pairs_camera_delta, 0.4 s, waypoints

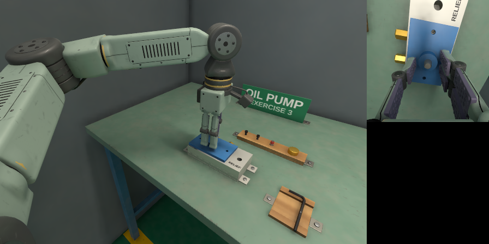R 83 40 510, 1 85 52, -50 45 -74, 40. Camera 373, -1 -85 -52

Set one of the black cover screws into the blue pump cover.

position x=+45 y=-47 z=-8 rotation rx=+0.4 ry=-5.1 rz=-2.7 grip=-19
